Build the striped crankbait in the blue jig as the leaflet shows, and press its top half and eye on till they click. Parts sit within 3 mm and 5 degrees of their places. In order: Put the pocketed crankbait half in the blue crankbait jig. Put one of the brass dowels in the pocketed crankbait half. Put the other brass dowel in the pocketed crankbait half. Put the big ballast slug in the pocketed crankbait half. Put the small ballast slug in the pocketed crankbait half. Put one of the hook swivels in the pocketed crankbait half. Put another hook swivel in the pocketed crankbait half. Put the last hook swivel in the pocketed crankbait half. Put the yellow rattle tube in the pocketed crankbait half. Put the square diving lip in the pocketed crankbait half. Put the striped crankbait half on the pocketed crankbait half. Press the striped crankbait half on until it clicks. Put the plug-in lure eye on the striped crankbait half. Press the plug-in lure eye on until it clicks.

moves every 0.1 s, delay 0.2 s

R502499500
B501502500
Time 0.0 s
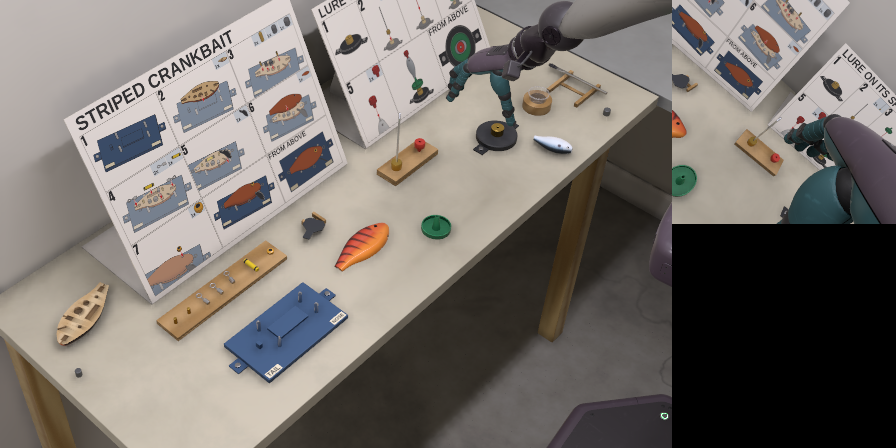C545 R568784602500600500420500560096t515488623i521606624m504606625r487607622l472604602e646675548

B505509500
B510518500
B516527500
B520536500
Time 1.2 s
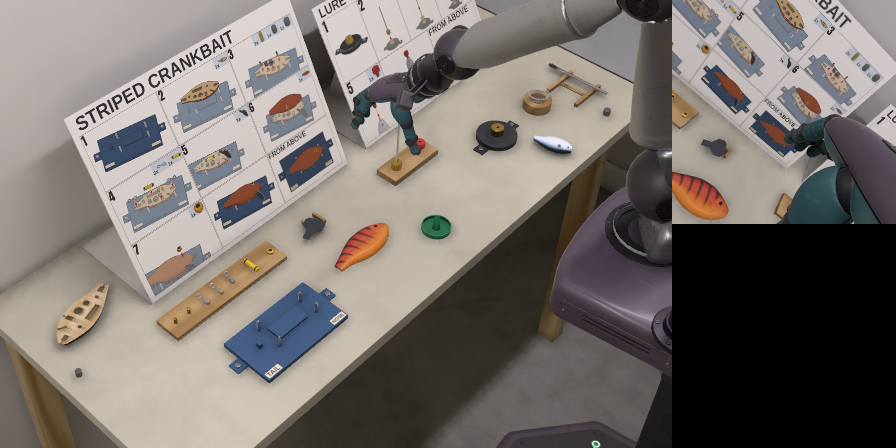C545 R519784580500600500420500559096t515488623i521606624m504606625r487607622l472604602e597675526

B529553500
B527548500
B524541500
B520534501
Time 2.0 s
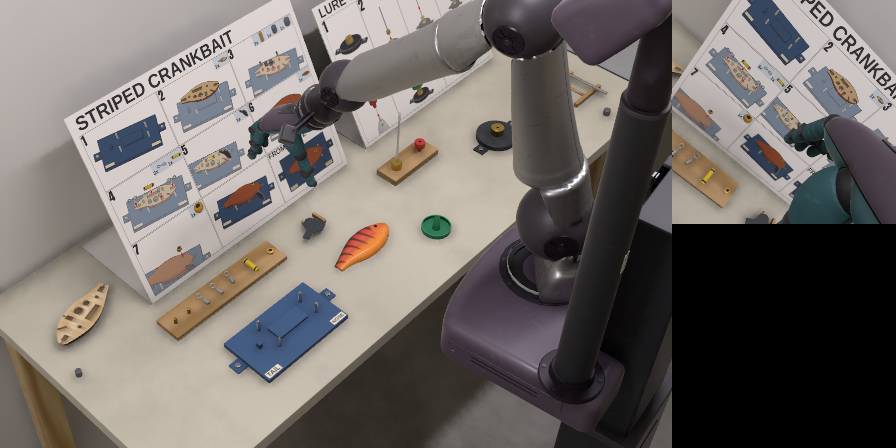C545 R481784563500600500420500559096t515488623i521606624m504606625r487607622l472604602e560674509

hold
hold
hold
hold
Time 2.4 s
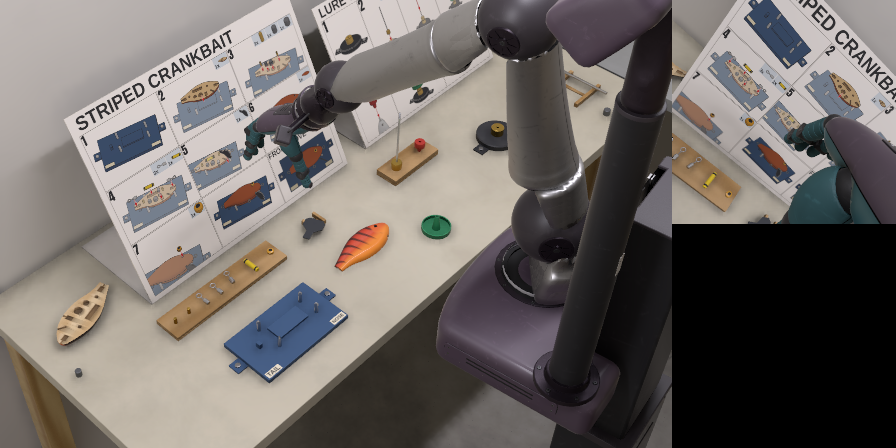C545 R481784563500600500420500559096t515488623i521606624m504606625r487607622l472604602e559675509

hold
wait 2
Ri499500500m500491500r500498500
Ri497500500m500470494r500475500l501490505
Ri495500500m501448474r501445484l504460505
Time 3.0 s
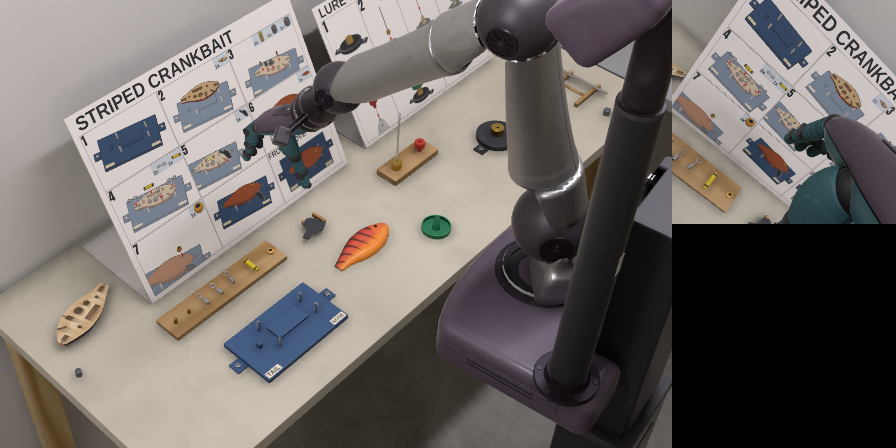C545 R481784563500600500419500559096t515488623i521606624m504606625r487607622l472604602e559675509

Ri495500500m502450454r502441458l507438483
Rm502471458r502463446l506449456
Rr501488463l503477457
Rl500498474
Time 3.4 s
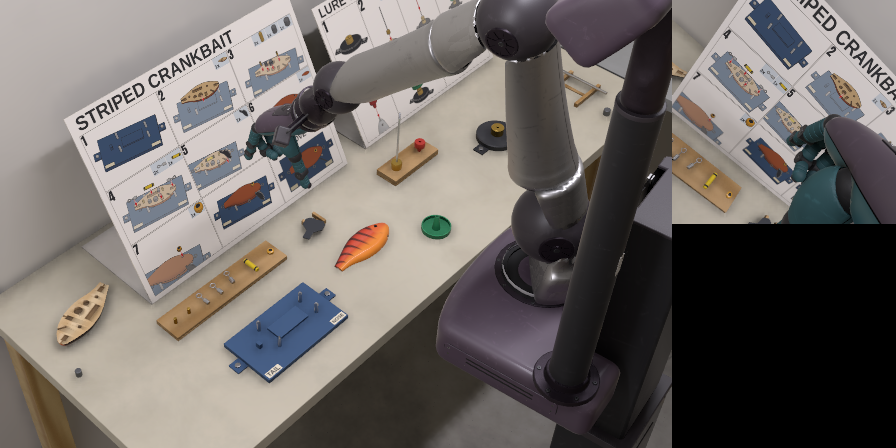C545 R481784563500600500419500559073t515488623i516605624m505547589r489544592l477549597e559675509

Rm500500498r500501497l500500494
Rm500500499r501501499l501500498
Rl501500498
Rl501500498
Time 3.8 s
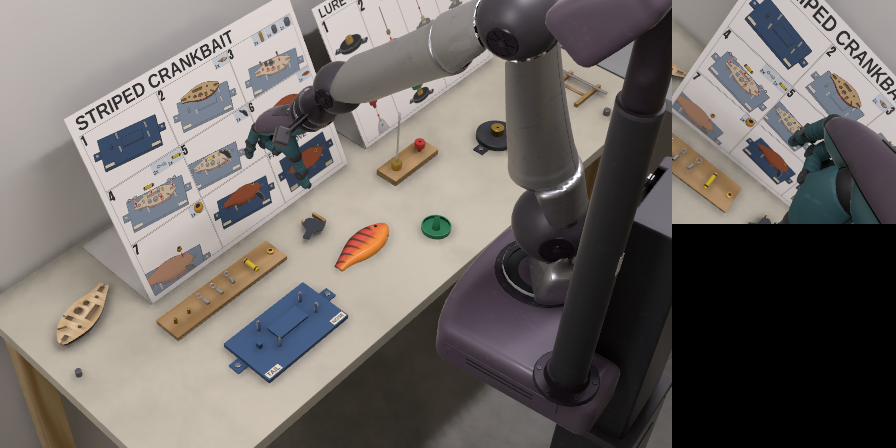C545 R481784563500600500419500559072t515488623i515605624m506544575r490541567l479538561e559675509

Rl500500499
Rl500501499
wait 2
R492501497t500505502i500490502
R481504493500499500500t500512502i500483502
R464508488500497500500t500511501
R450511483500496500500t500512500i500496500
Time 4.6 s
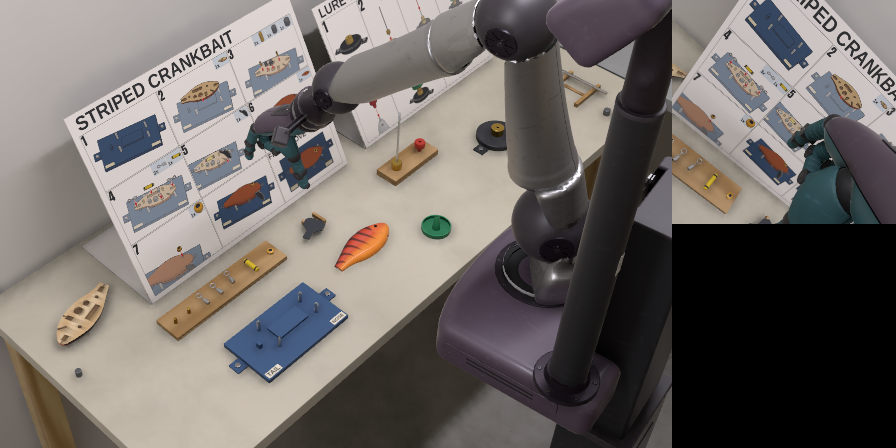C545 R479784562500600500419500559061t515493624i515595626m506544575r491541566l479539559e557675509

R438514479500496500500t500502500i500498500
R429515475500495501500t500516500i501482499m500500498r499500498l500500499
R424516474500495501500t500506500i500495500m500500499r499500499l500499500
R422517473500495501500t501521499i501484499m500500498r500500498l500500498
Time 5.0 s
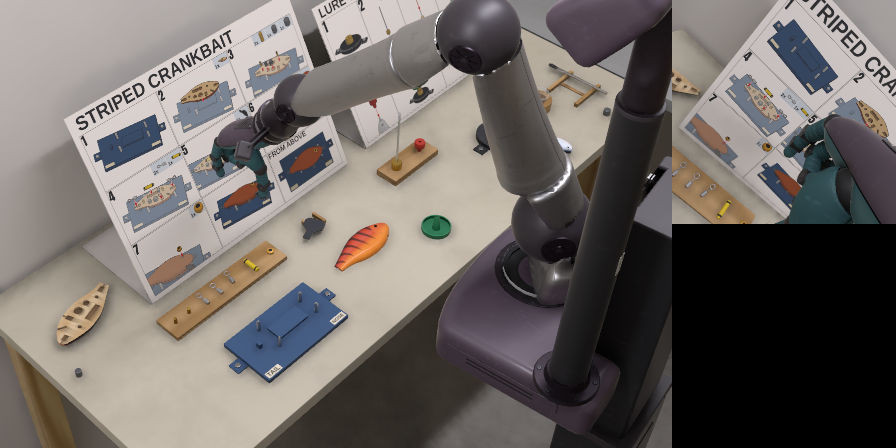C545 R461788556501600500417501556045t515504625i515585626m506544574r490541566l479539559e543681507

R422517473500495501500t500494500i500510500m500500501r500500501l500500501
R422518472500495501500
R422518473500495501500i499512500
R422518473500495501500t500496499
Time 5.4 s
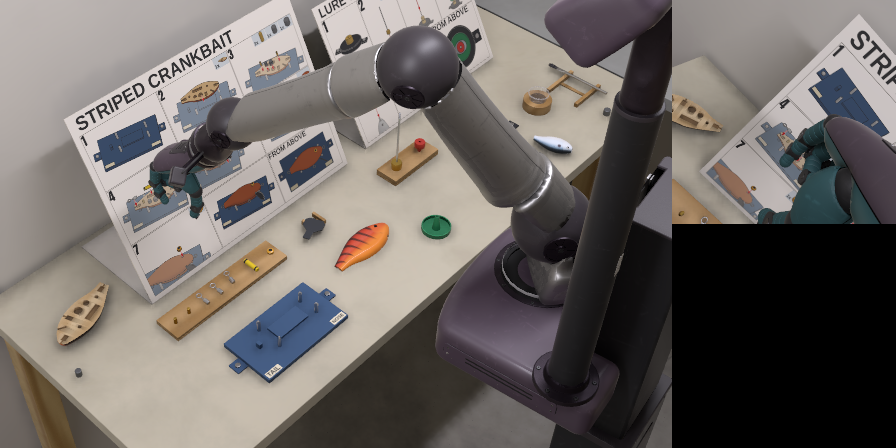C545 R436794548501600500414501551040t515509625i516585626m506544574r490540566l478539559e526692503

R423521473500494501500
R425526474500494501500
R433534477500495501500
R444540481500496501500
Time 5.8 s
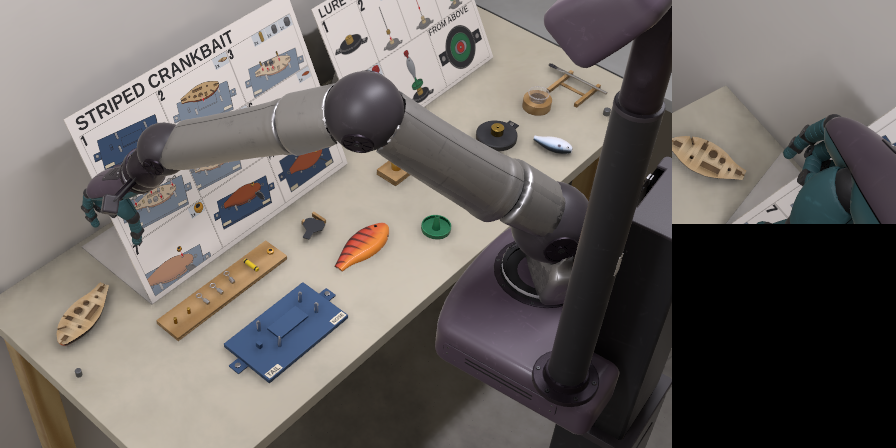C545 R410801539501600500411501545046t515505624i515588626m506544574r490540566l478539560e511709502

R462542487500496501500
R477539492
R490531497500498501500
R497523499
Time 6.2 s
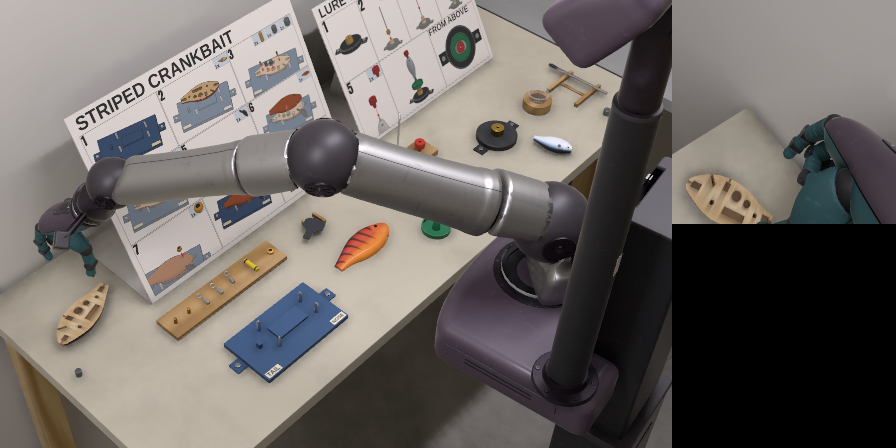C545 R395814534501600500409501541046t515505624i515588626m506544574r490540566l478539560e501727503

R500516500500499501500
R501510500
R501506501
hold
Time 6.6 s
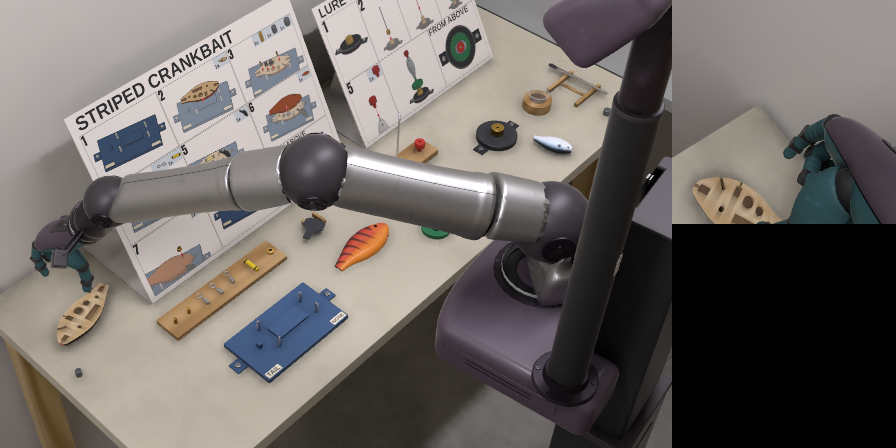C545 R394820534500600500409500540046t515505624i515588626m506544574r490540566l478539560e499732504

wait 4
R502498500
R503498500
R503497500
hold
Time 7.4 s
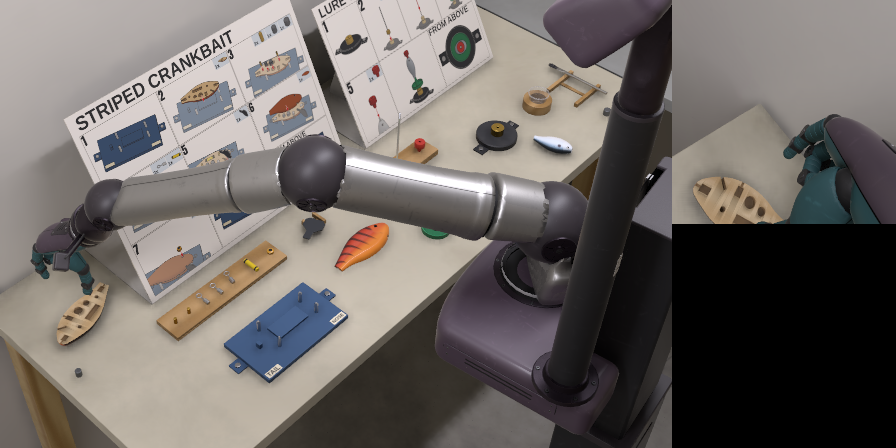C545 R394821534500600500408500540046t515505624i515588626m506544574r490540566l478539560e499732504

hold
hold
R504509500
R505520500
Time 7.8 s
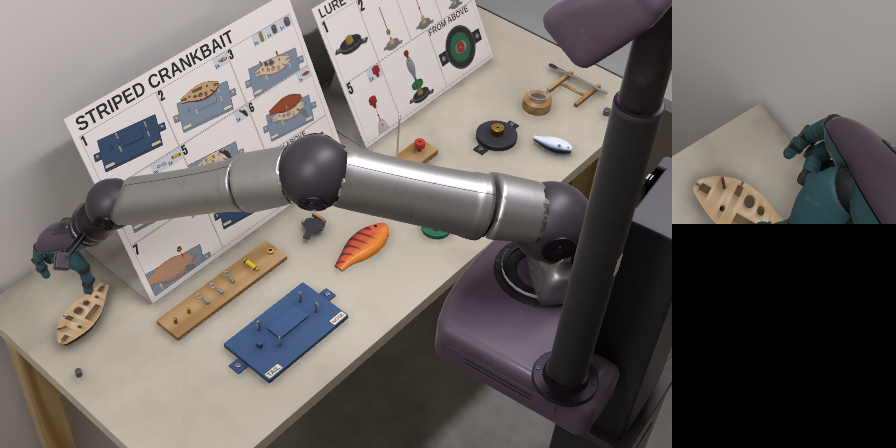C545 R394821534500600500408500540046t515505624i515588626m506544574r490540566l478539560e499732504

R507532500
R507538499500499500500
R507539499
R506536499
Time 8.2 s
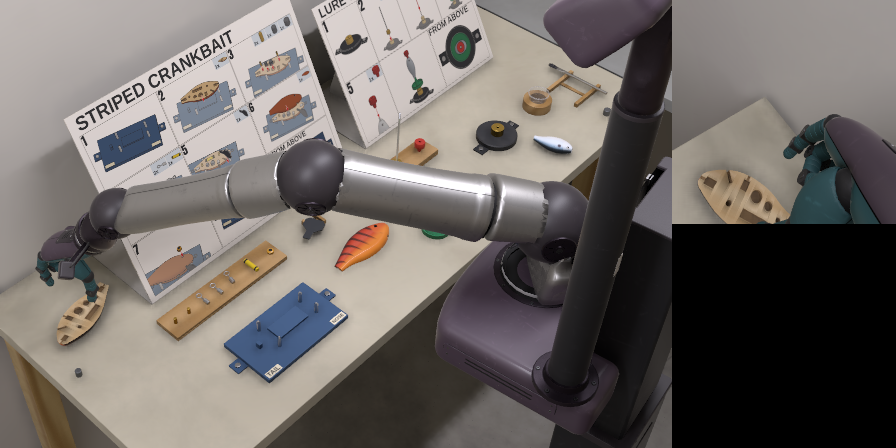C545 R396829534500600500408500540046t515505624i515588626m506544574r490540566l478539560e498735504

R505531500
R504524500
R503517500499500501500
R502511500
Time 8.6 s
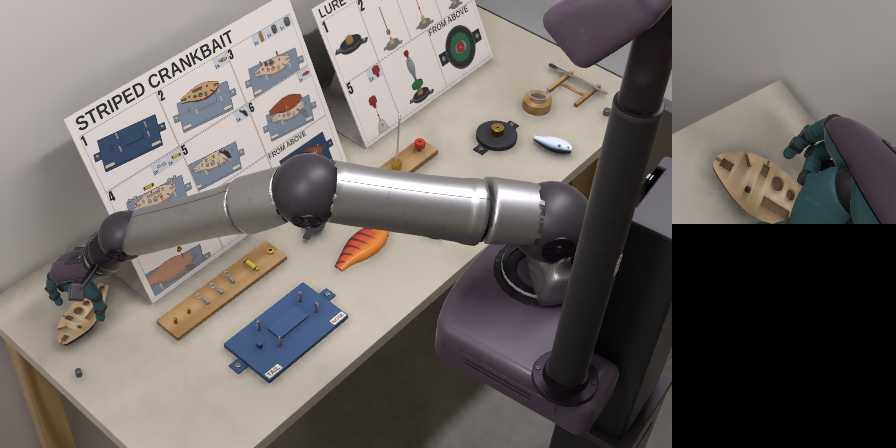C545 R397840533501600500408500539046t515505624i515588626m506544574r490540566l478539560e496741504

R502506501
hold
hold
hold
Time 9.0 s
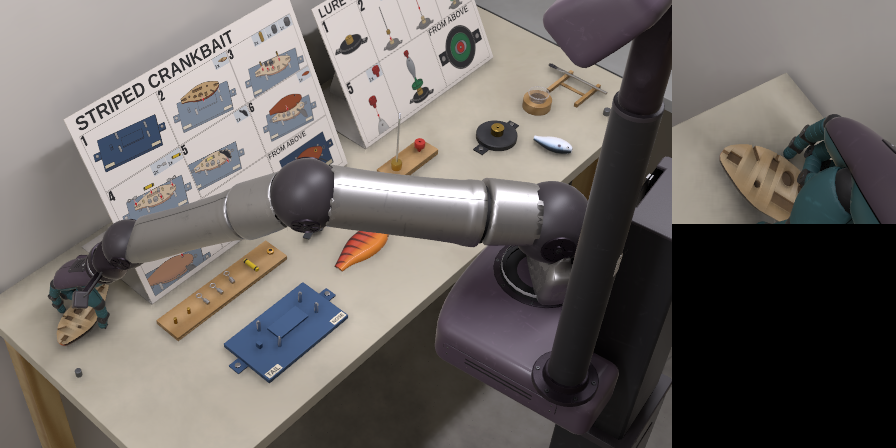C545 R397843533500600499408500539046t515505624i515588626m506544574r490540566l478539560e496743505

R501499500t499507500i500495500
Rt499513500i500489500
Rt500512500
Rt500502500i500499500
Rt501504500i501496500m500500498r500500498l501500499
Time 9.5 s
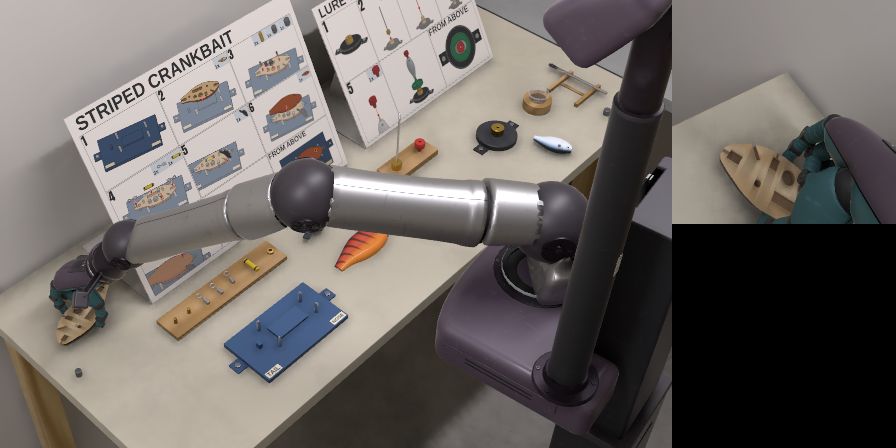C545 R397843533500600499408500539034t515513624i515582626m506544574r490540566l478539560e496743505

Rt501508499i501491499m500500497r500500497l501500497
Rm500500497
Rt500511499i501489499m500500497r500500497l501500497
Rm500500497r500500497
Rm500500497l501500498
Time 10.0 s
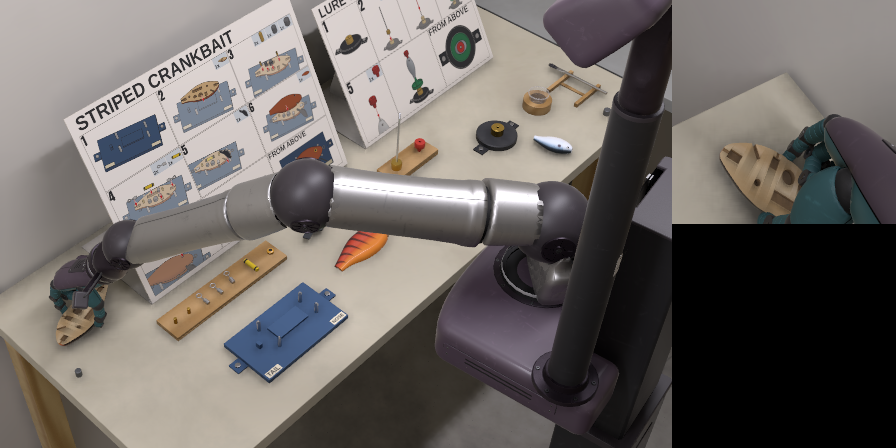C545 R397843533500600499408500539034t515514624i515581625m506544571r490540563l479539557e496743505

Rm500500497r500500497l500500498
hold
Rm500500497r500501497l500500498
hold
R502495500t501511499m500500497r500501498l500501498
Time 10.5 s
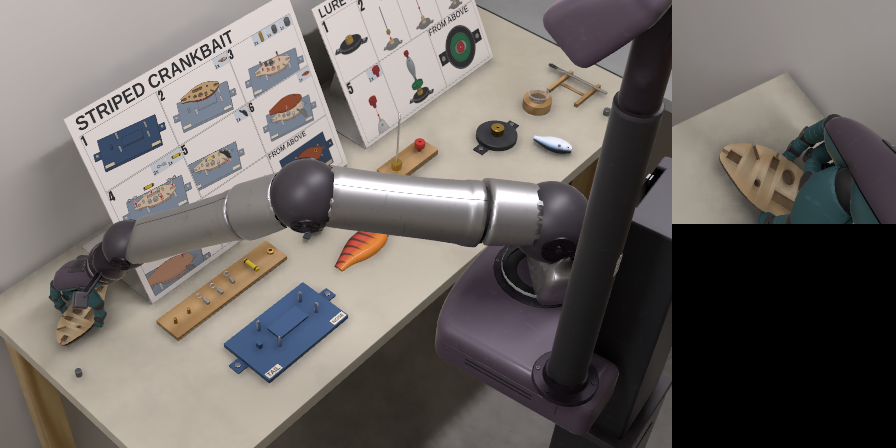C545 R397843533500600499408500539033t515514624i515581625m506544567r490540559l479539554e496743505

R502492500500498500500
R503486500500493500500
R505482500500488500500m500501499r500501499l500501499
R511476498500480500500
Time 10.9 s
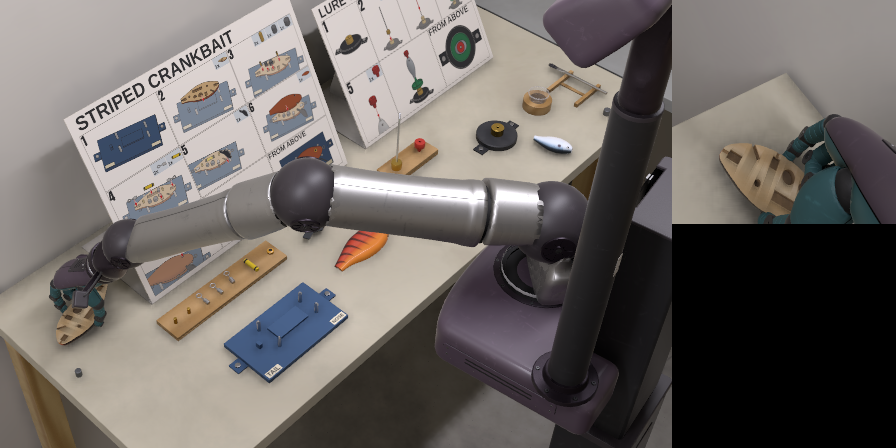C545 R397842533500600500408500538033t515514624i515581625m506544564r490541557l479540552e496742506

R518473494500474500500
R526474490500469500500r499501499l500501500
R531477487500466500500
R536482484499464501500
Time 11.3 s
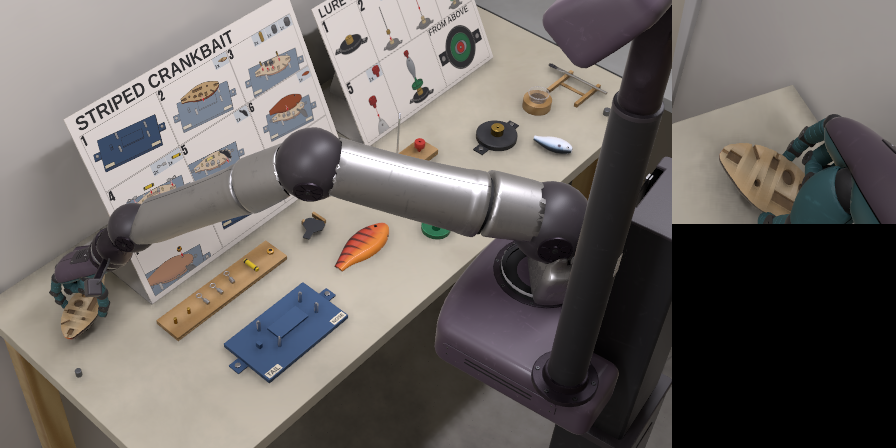C545 R401835533500600500402500518034t515514624i515581625m506545563r490542556l478541551e500730518

R538486483499464501500e527483563
R540489483499464501500
R540492483499464500500
R541495484499463500500
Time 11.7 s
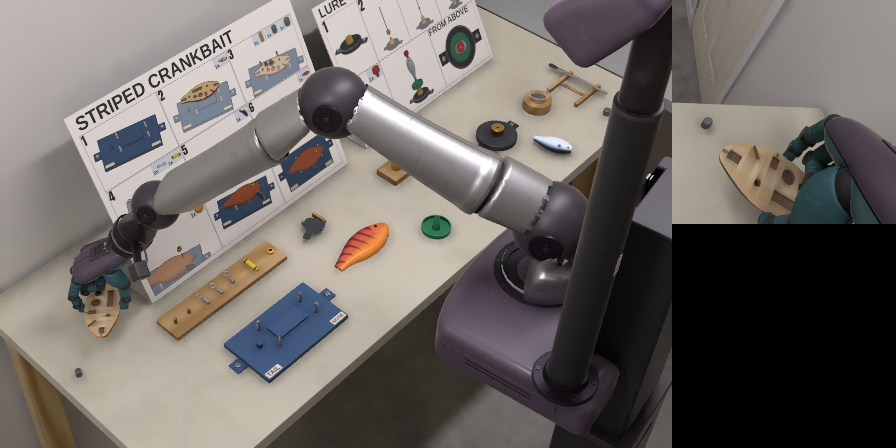C545 R411830528500600500402500481034t515514624i515581625m506545563r490543556l478542551e508723538

R542497485499463500500
R543498487499464500500
R543499489499464500500
R544499491499464500500
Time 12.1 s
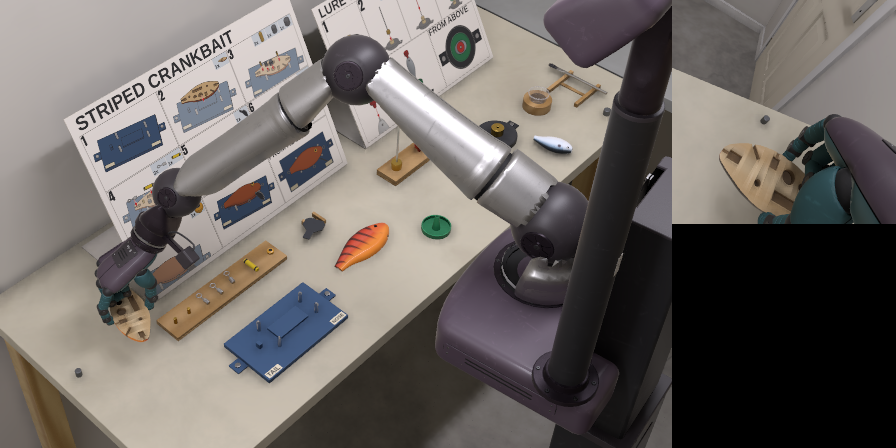C545 R424829523500600501417500444034t515514624i515581625m506545563r490543556l478542551e515724552

R544500494499464500500
R545500496499464500500
R545500498499464499500
R545500500499464499500
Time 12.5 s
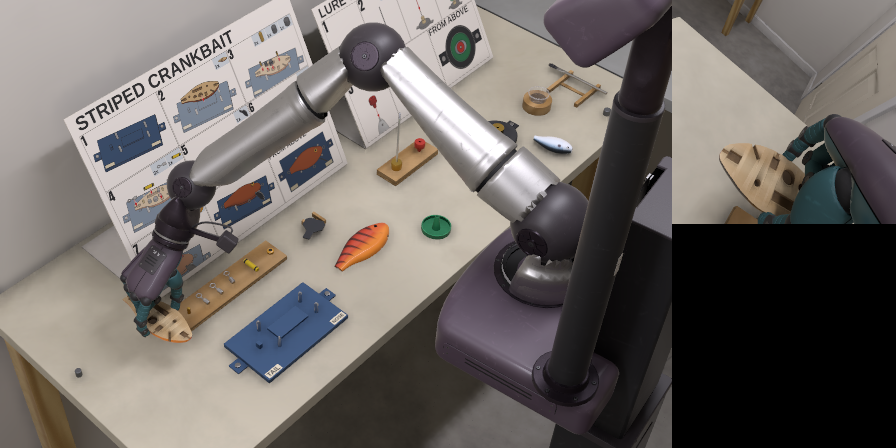C545 R437829521499600500445500417034t515514624i515581625m506545563r490543556l478542551e521726561

R544499503499465499500
R545500505500465499500
R545500507500465499500
R544500509500464499500
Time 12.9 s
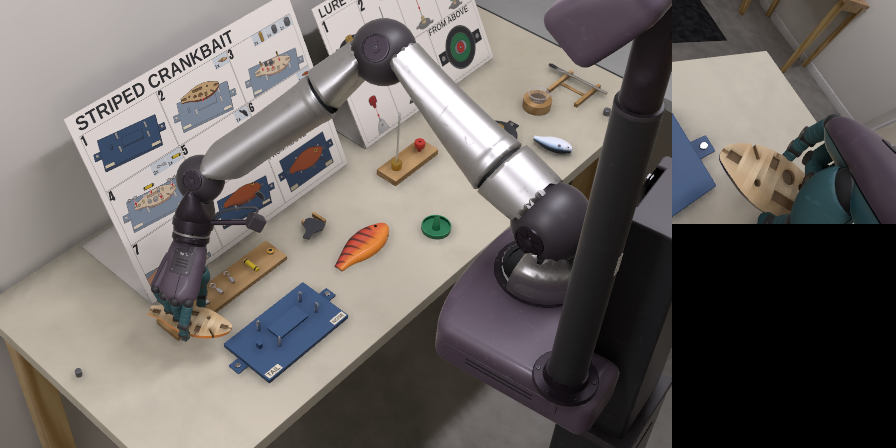C545 R450829521499600500480500402034t515514624i515581625m506545563r490543556l478542551e524728566

R543500511500464499500
R543500511500464499500
R543501512500465499500
R543501512500465499500
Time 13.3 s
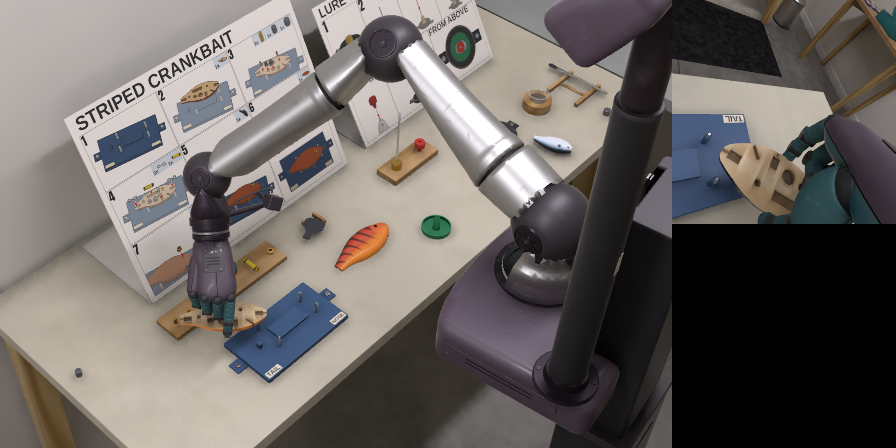C545 R465829524499600500524500403034t515514624i515581625m506545563r490543556l478542551e526728568

R541502512500466499500
R537502510500470499500
R531503509500475499500
R523503506500481499500
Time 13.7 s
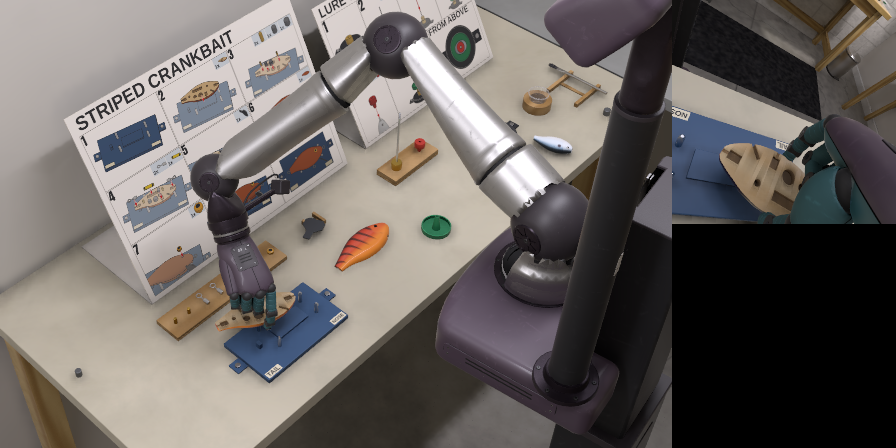C545 R477830527499600500554500416034t515514624i515581625m506545563r490543556l478542551e528727569

R516504505500486499500
R510505503501491500500
R506505501501495500500
R504503500
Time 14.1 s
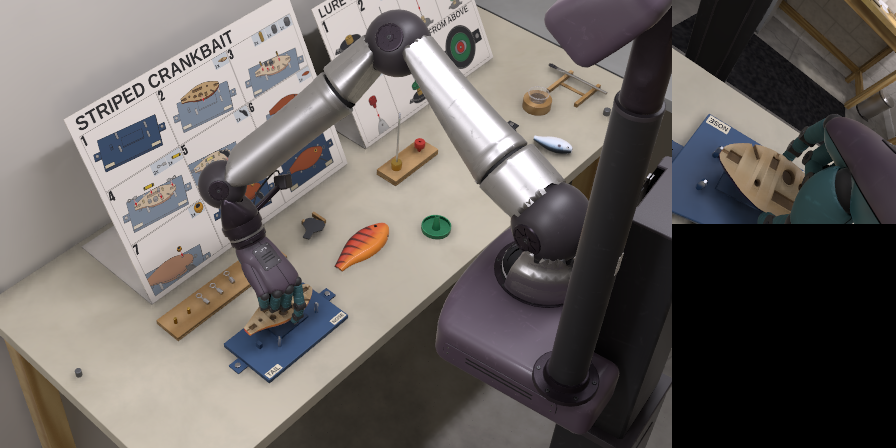C545 R484831529500600500571500429034t515514624i515581625m506545563r490543556l478542551e528727569

hold
hold
hold
R501502501
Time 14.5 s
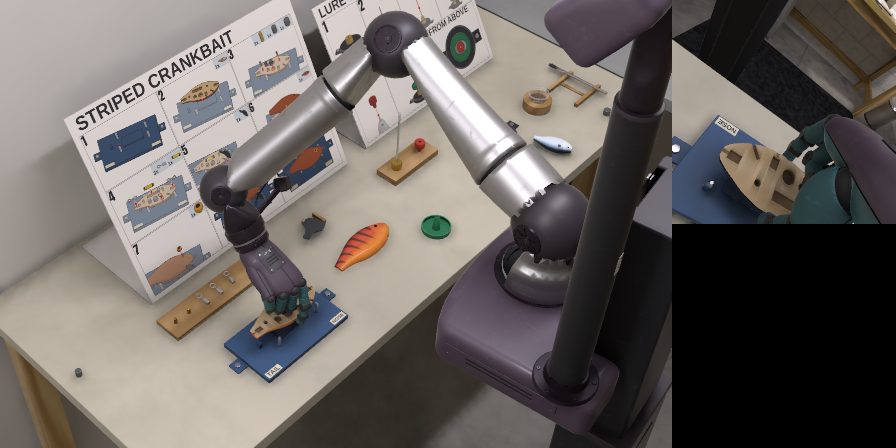C545 R484832529500600500573500431034t515514624i515581625m506545563r490543556l478542551e528727569

R500503502501500499500
R500505502
R500505502
R500505501
R501504501
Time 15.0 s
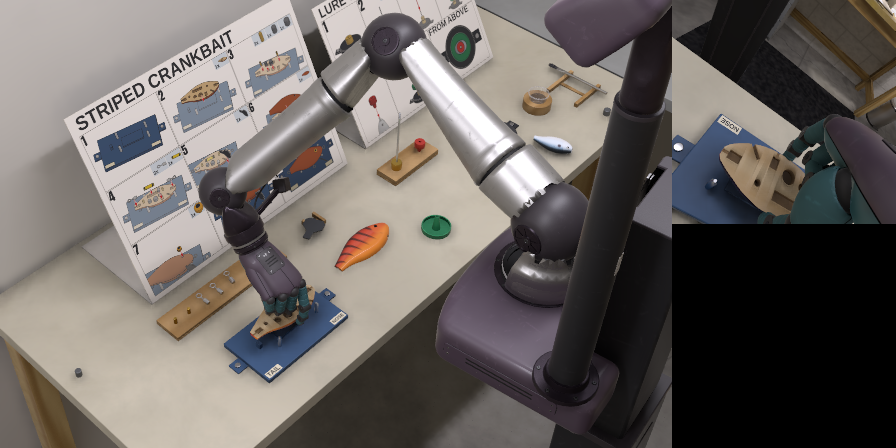C545 R484833530501600501573500431034t515514624i515581625m506545563r490543556l478542551e527728569

R501504500
R501503500
R501503500
R501503500
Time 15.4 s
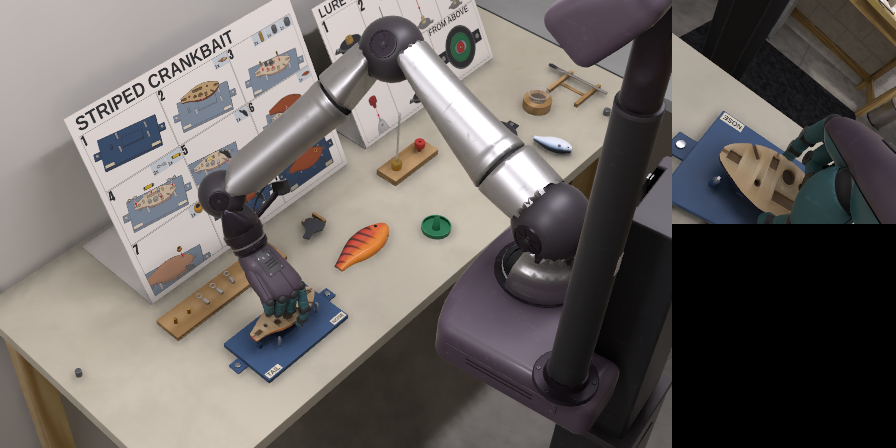C545 R484835530501600501573500431034t515514624i515581625m506545563r490543556l478542551e526730569

R502504500t502511499i500490499
R501505500
R501506500
R501506500
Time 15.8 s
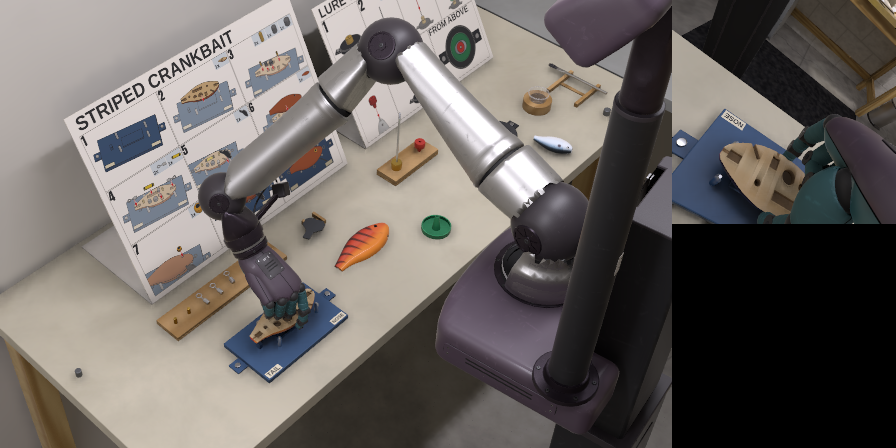C545 R484837530501600501573500431034t516514624i515581625m506545563r490543556l478542551e526730569

R501505500
R501505500
R501504500
R502504500
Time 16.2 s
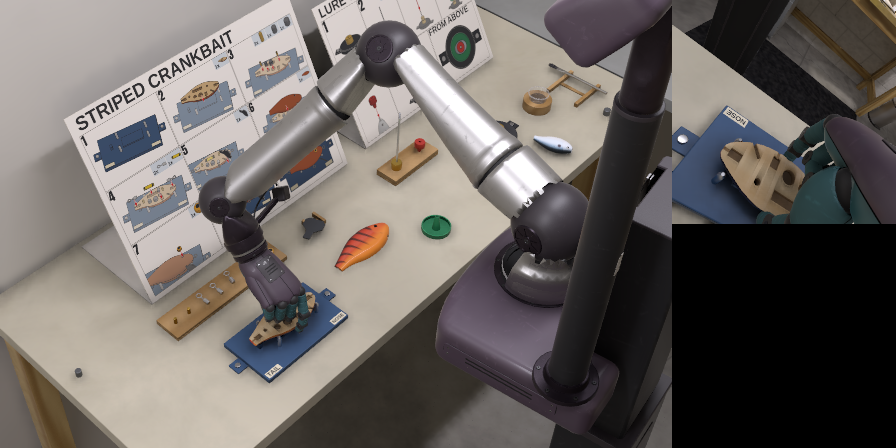C545 R484838530501600501573500431034t516514624i514581625m506545563r490543556l478542551e525732569

hold
hold
Rt500511498
hold
hold
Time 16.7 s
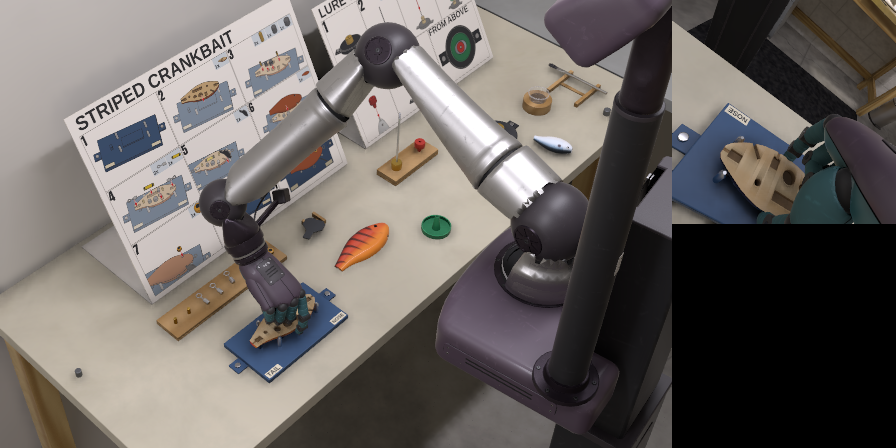C545 R484839530501600501573500431034t515514624i515580625m506545563r490543556l478542551e525732569

R501500500t500506500i501495500
Rt500500501i501500500
Rt501498500i500502500
Rt501496500i500504500
Rt500492500i499508500m500499503r500499502l500499501
Ri500506500m500499507r501497503l500500503
Rm500498507r500498506l500499503
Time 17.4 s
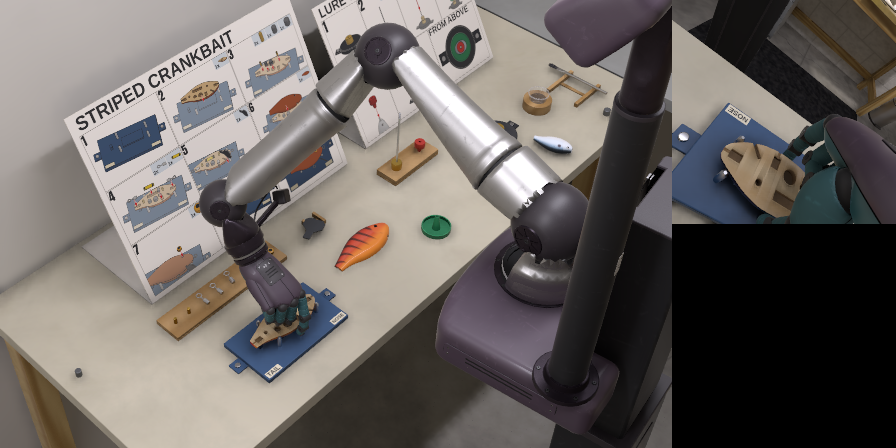C545 R484840530501600501573500431041t515509624i515586625m506545563r490542556l478542551e525733569

Rt500499500m500500506r500499504l501498506
R501497500m500500505r500500503
R501493500r500500502l500500503
R501487500r500500502l500500502
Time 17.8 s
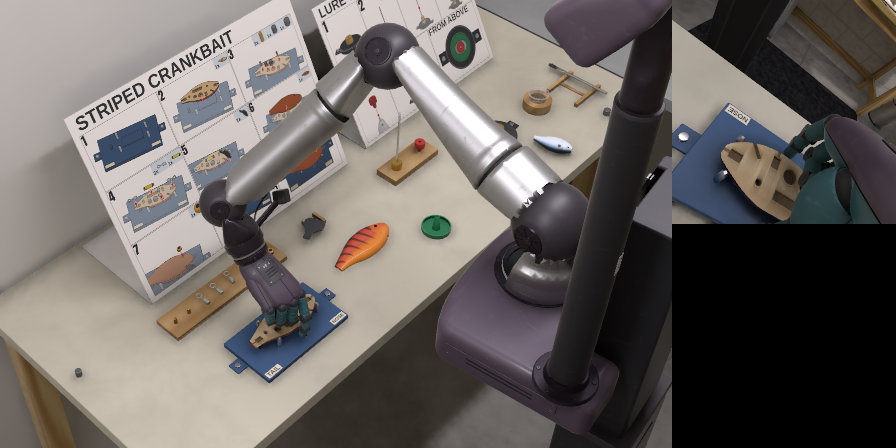C545 R484840530501600501573500431046t515505624i515589625m506543572r490540562l478539557e525732569

R501481501r500500502
R502478500r500500502
R502479500r500500502l501500501
R502483500
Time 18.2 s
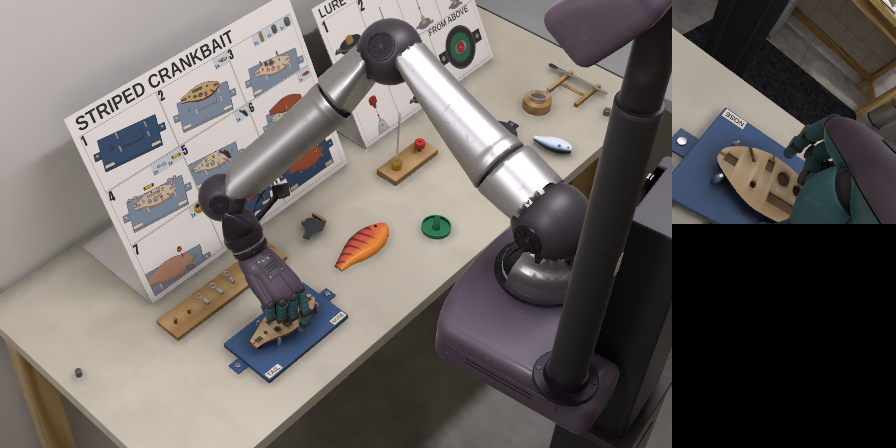C545 R484835530501600501573500431046t515505624i515589625m506543574r490540564l478539559e526729569

hold
hold
hold
hold
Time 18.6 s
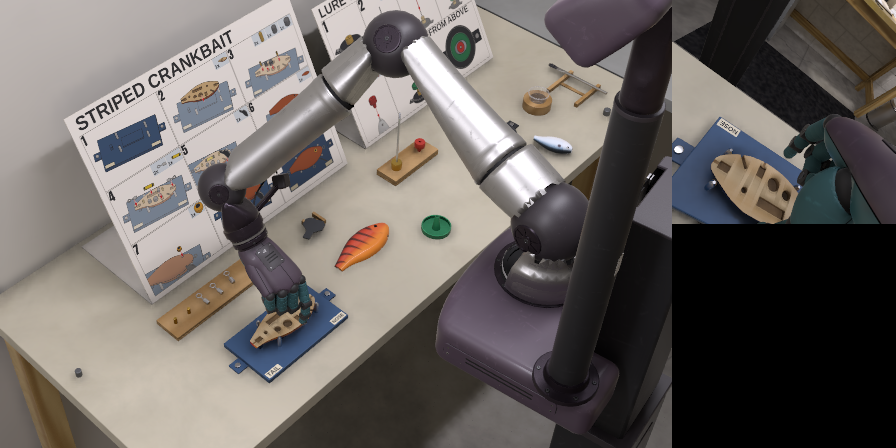C545 R484831530501600501573500431046t515505624i515589625m506543574r490540566l479539560e528727568

R501499500
R500499498500501500500
R498498493500503501500
R496496484500508502500e497492493
R493494475499513503500e497487490
R490491466498519503500e497482486
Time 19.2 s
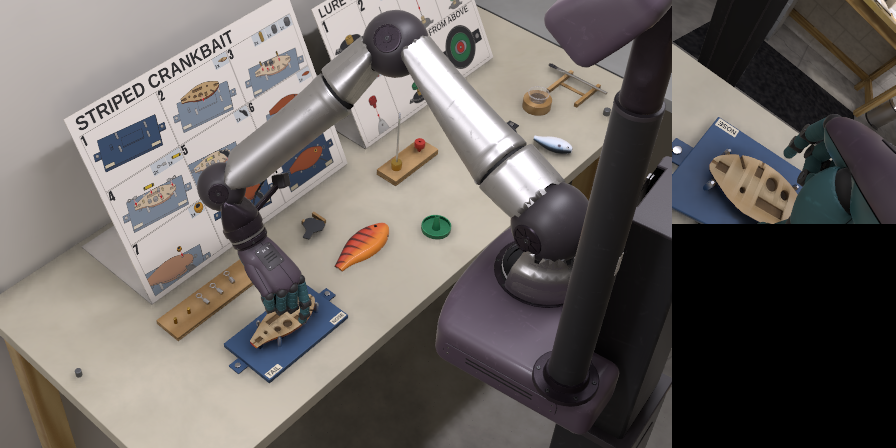C545 R484830529501600501571500430046t515505624i515589625m506543574r490540566l479539560e527726568

R486489458498526503500e497479484
R482486453498532503500e498475480
R479483449497539502500e499471477
R476481449497545501500e501468474
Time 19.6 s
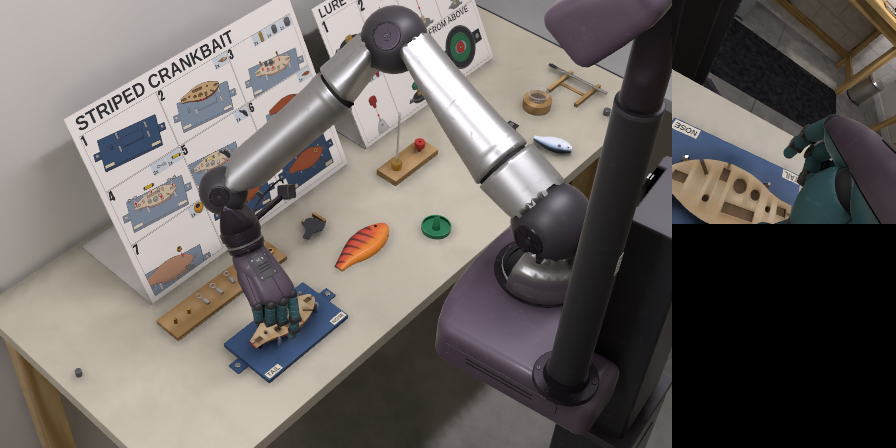C545 R479827516498600500551501414046t515505624i515589625m506543574r490540566l479539560e526719563

R473478451497551500500e503466472
R471478457497556499500e505465469
R470477465497561498500e508464467
R470478477497565497500e511463466
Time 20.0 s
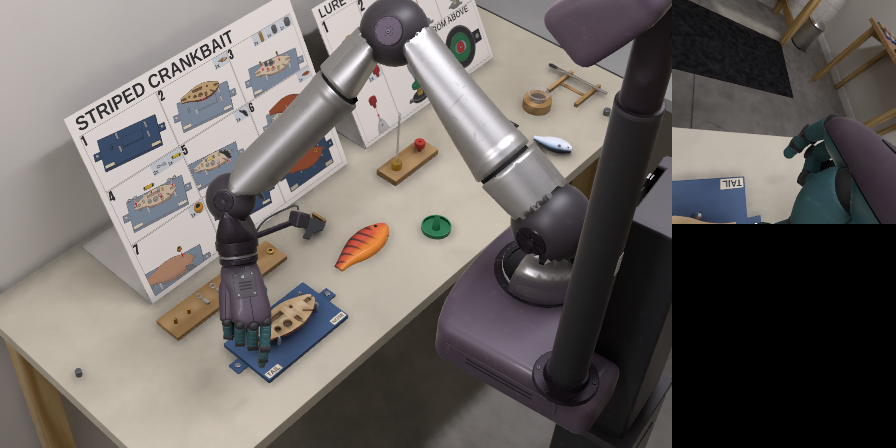C545 R470821500497600499501499400046t515505624i515589625m506543574r490540566l479539560e526709553

R473479491497568497500e514464465
R477480505498570497500
R484481519499571497500
R492482531499571498500
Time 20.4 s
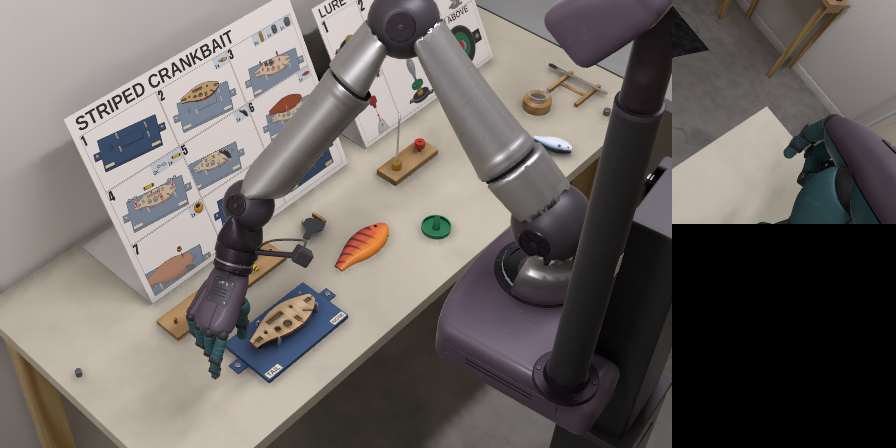C545 R462815494500600497443497418046t515505624i515589625m506543574r490540566l479539560e530697542

R502483540500570499500e522471468
R511484547501567500500e523474471
R521484550502563501500e523477472
R528485551503557501500e522480474
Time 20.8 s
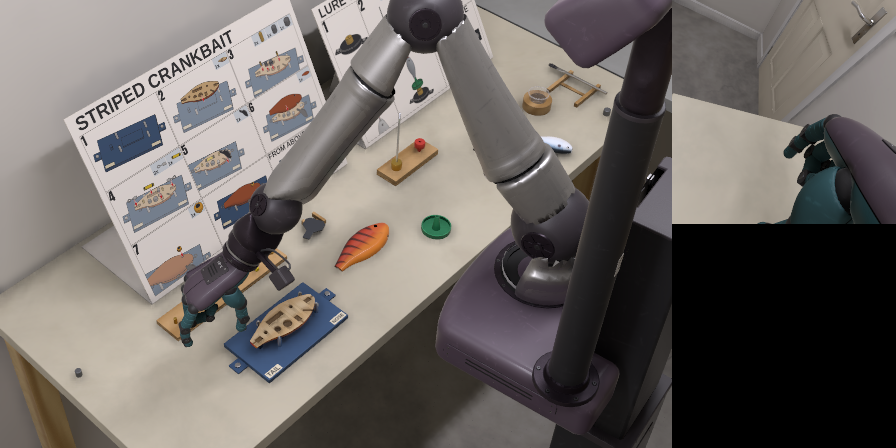C545 R459809505500600496401499489046t515505624i515589625m506543574r490540566l479539560e537688532

R532486547504551502500e521483476
R534487542504544502500e518486480
R532489535504537502500e516489484
R528491527503529501500
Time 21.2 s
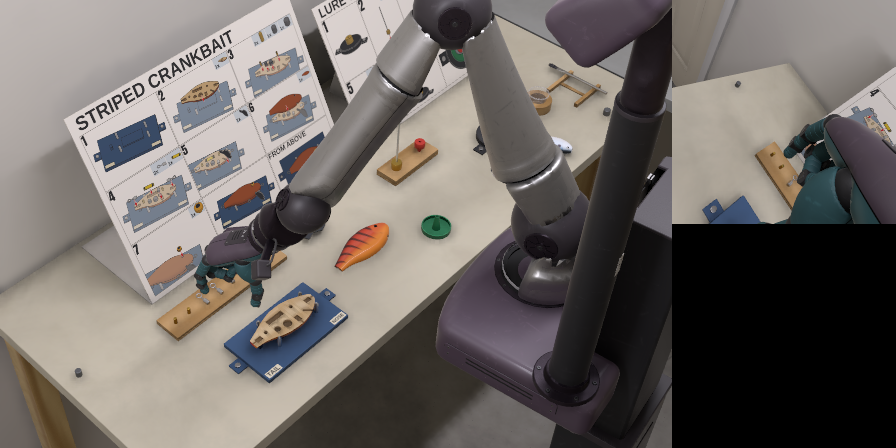C545 R466806518497600499409497541046t515505624i515589625m506543574r490540566l479539560e544682525

R522493519503521501500
R514496511
R508498505501506500500
hold
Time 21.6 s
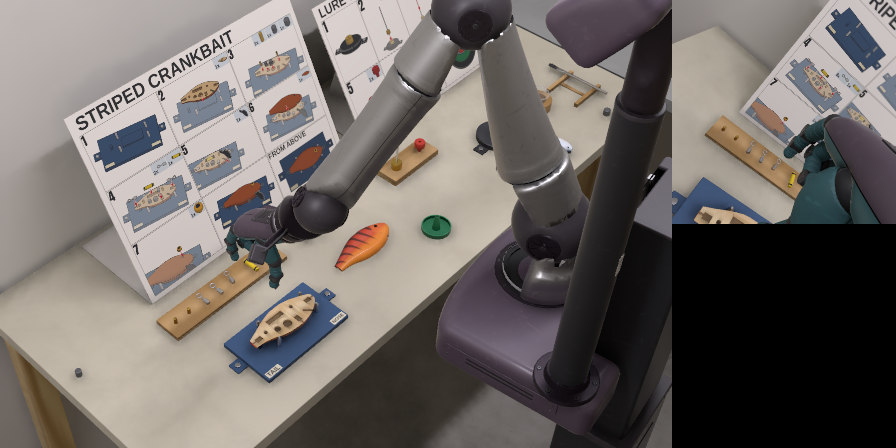C545 R474803527495600503426494567046t515505624i515589625m506543574r490540566l479539560e547680522

hold
hold
hold
R492505503t500511500i500488500
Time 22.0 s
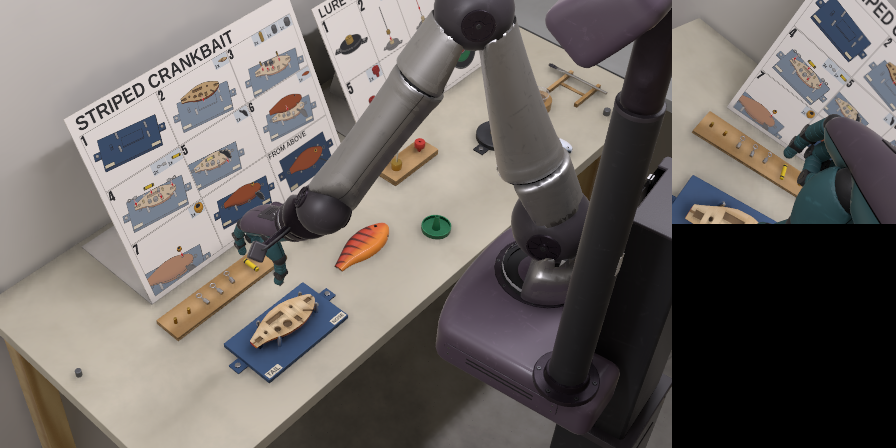C545 R475803527496600504428494569046t515505624i515589625m506543574r490540566l479539560e548680522

R481512506
R464522510t500510500i500489500
R450532513t500509500i500488500
R440541516t500509500i500488500
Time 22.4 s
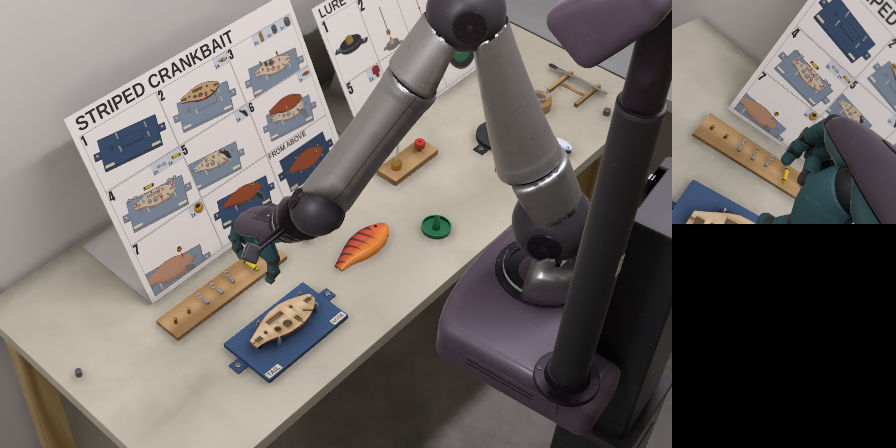C545 R470806529496600504428494569030t515515625i515577625m506543574r490540566l479539560e542683524

R438547516t500509500i500488500
R446548514t500510500i500494500
R458546511t500502499i500496499
R473538507t500507498i501491498m500500498r500500498l500500498
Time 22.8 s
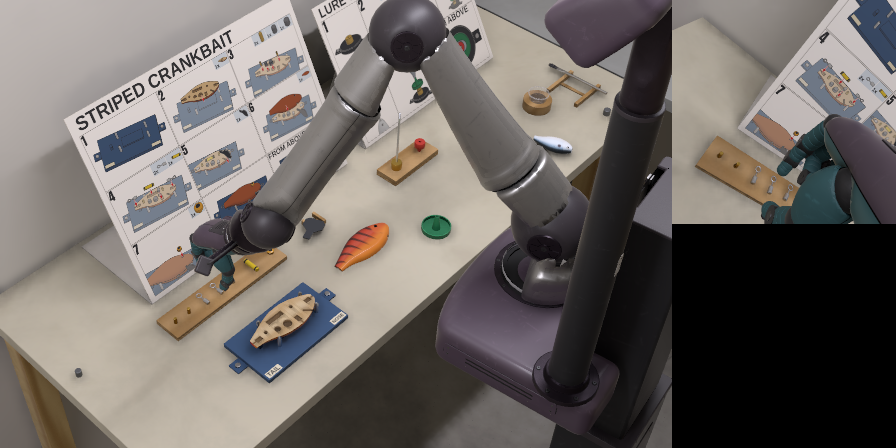C545 R451820533497600504428495569013t515526625i515564626m506543574r490540566l479539560e524697529

R486530504t500501500i500498500m500500501r500500501l500500499
R494521502t500505499i500496499m500500499r500500499
R499514500t501508498i501494498m500500497r500500497l500500497
R500507500t500501501i500503501m500500501r500500501l500500501
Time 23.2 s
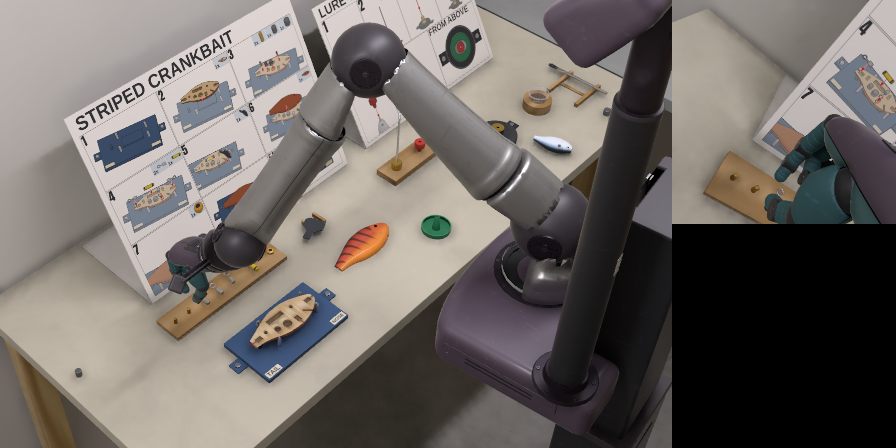C545 R444831535496600504428494569006t515530624i516559625m506543574r490540566l479539559e515707530

Rr500500502
Rm500500502r500500502l500500502
Rm500500501
hold
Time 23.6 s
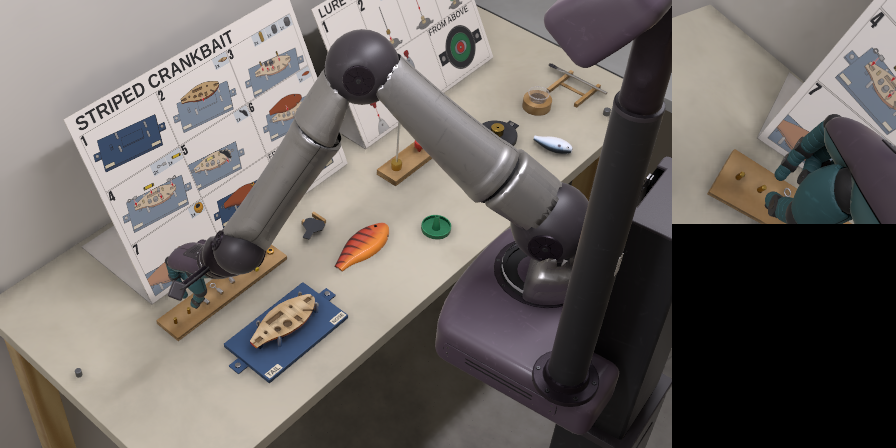C545 R444833535496600504428494569006t515531625i516562626m506543574r490540566l478539559e514708530

hold
R500507502
R498515503
R498520504
R498519503
R500515502
